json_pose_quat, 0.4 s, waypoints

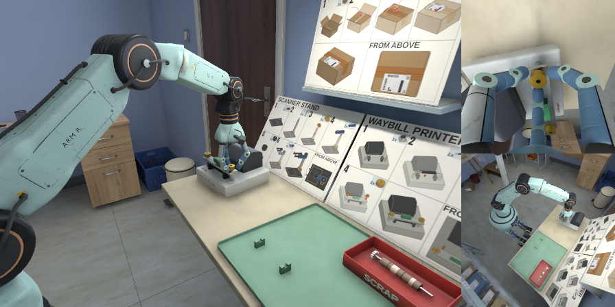R 579 136 106, -1 -1 -100, -68 74 0, 31, tips 0 -24 146, 20 11 147, -20 12 147. Base. Camera 32 -499 488, 60 70 -37, 75 -67 -5
{"arm": {"position": [0.579, 0.136, 0.106], "rotation": [0.004, 0.362, -0.932, 0.003], "gripper": 0.031, "thumb": [0.000, -0.024, 0.146], "index": [0.020, 0.011, 0.147], "middle": [-0.020, 0.012, 0.147]}, "base": [0.000, 0.000, 0.000]}

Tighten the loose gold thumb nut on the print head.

{"arm": {"position": [0.579, 0.137, 0.106], "rotation": [0.004, 0.702, -0.712, 0.001], "gripper": 0.020, "thumb": [0.000, -0.018, 0.146], "index": [0.016, 0.009, 0.147], "middle": [-0.015, 0.008, 0.146]}}
